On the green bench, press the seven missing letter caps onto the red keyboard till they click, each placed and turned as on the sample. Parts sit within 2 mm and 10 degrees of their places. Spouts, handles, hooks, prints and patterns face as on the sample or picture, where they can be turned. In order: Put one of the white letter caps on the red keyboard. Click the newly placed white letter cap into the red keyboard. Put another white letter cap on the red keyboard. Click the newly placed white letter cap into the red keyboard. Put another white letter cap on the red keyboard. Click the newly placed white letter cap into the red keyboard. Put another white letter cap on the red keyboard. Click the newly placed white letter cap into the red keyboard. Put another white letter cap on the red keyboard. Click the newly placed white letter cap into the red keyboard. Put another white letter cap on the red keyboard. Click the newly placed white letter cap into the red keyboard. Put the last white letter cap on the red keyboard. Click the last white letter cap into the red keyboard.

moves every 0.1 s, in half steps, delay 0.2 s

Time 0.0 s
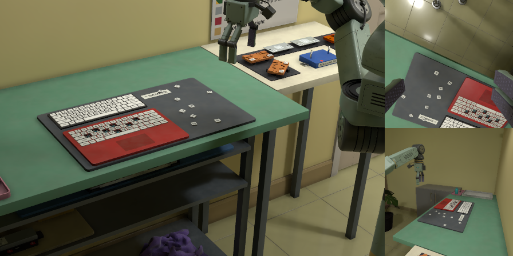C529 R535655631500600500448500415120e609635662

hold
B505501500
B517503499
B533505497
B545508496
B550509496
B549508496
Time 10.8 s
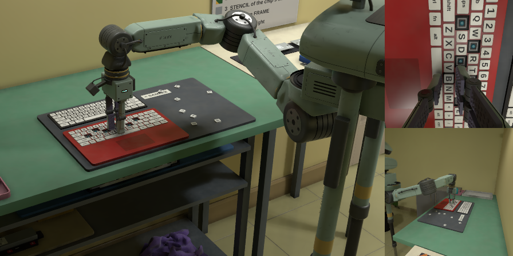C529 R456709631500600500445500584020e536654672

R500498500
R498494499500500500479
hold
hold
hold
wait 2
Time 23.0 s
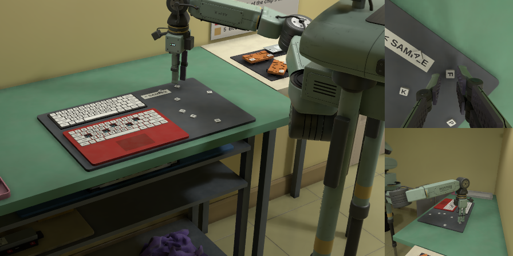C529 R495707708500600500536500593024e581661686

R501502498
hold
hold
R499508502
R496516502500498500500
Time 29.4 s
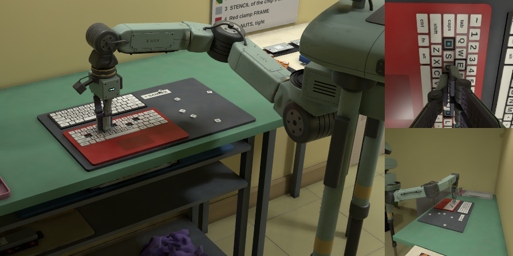C529 R447709631500600500444500583000e528661669

R500506500
R500512500
R500518500
R503522499
R502524501
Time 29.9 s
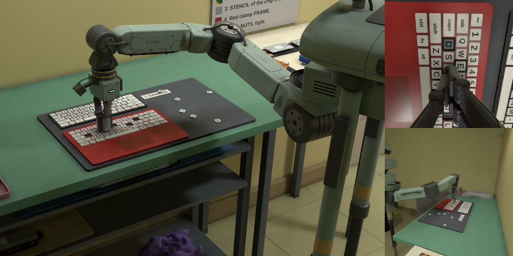C529 R447710631500600500444500583000e528661669

hold
hold
R500498500
R502474501
R508460510
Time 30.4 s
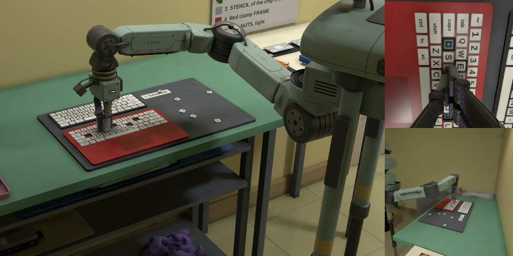C529 R447710631499600500444499583000e528662669

R518462521500498500524
R533474537500494500500
R548484556500492500500
R561488571500490500500
R569494578500488500500
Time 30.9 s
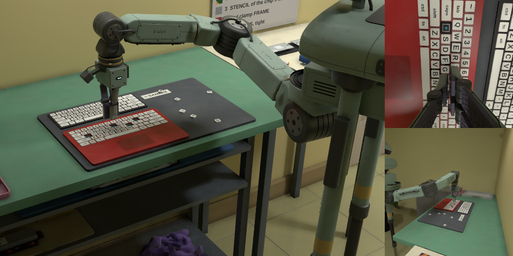C529 R453702637500600500442500581005e533658671

R571498582500488500500
R571500582499488497500e584498529
R572500581499488497500e589484520
R572500581501488498500
R571504582501488498500
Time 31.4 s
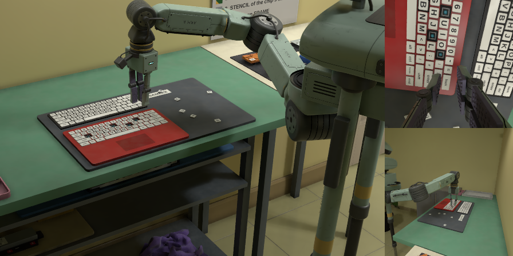C529 R472701659500600500433500574024e555658681

R570510581500488500500
R563516573500490500500
R557520564501492498500e560502502
R539522543501494498500e543484496
R522522525e525490497
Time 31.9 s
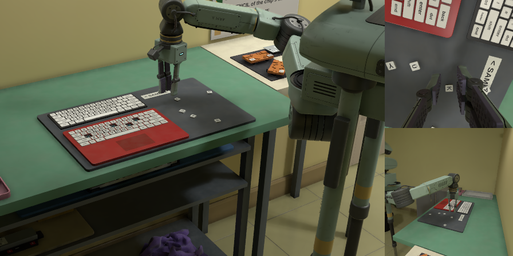C529 R491703680499600500425500567024e578661686

R510520511
R502516504
R500508500
hold
R500500500500498500500
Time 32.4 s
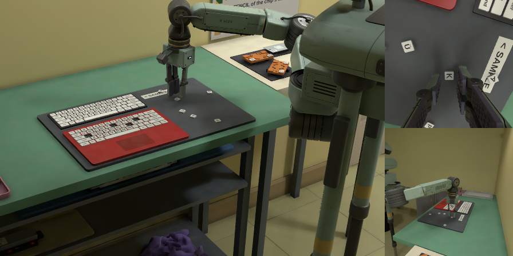C529 R495708685500600500424500565024e585660685

hold
hold
R498510499
R497518501
R497518501
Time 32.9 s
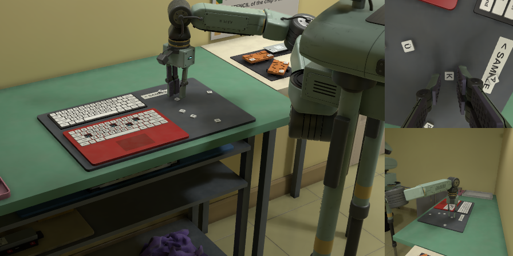C529 R495709685500600500424500564024e585660685

R498510499
hold
hold
R500502500500500500487
hold
hold
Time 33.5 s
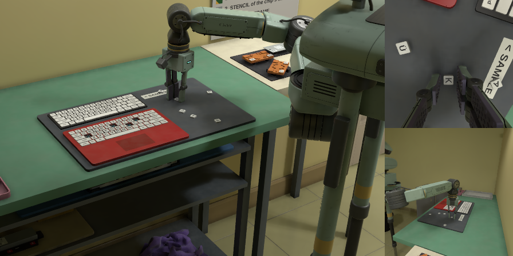C529 R495712685500600500424500564024e585662686

hold
R500500500
hold
R500500500500500500495
hold
hold
